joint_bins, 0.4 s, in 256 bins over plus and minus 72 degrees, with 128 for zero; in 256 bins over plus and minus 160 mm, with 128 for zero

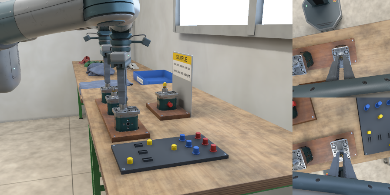R joints 103 44 -102 126 96 -82 -78, 485 -188 124, 0 0 -100, -36 -93 0, 12. L joints 99 45 -97 126 -85 86 79, 486 192 124, 0 0 -100, 3 100 0, 12. Torso joints 721. Base. Camera 310 -1114 368, 26 93 -25, 96 -27 -1

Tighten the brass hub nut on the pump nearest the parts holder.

130 127 125 128 128 130 210 0 126 129 131 128 128 129 46 0 128 128 128 128
